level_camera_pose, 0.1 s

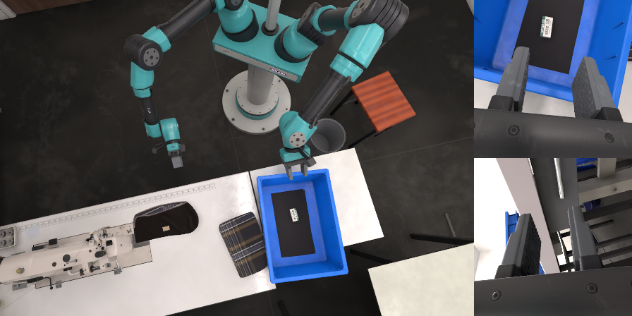R -287 1265 245, 21 20 -96, -5 98 20, 30. L 218 959 156, 19 64 -74, -97 0 -24, 44. Camera 1323, 0 98 22, 100 0 0
R428816311521520404495598520030 L555740289519564426403500476044

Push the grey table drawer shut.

R428815314522520405495598520030
